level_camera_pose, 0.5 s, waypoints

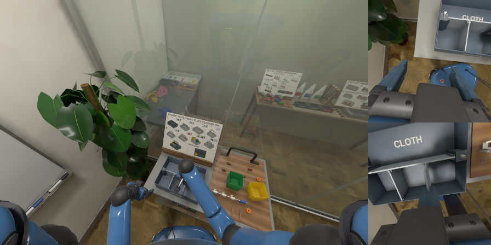R 10 792 271, 0 100 0, 94 0 -35, 3. L -230 756 233, 9 90 42, 92 9 -39, 94. Base. Camera 994, 0 71 71, 100 0 0
R503698318500600500594500465003 L443689308509590542592509461094 B500500500

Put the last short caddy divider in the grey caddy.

R502704318500600500594500465000
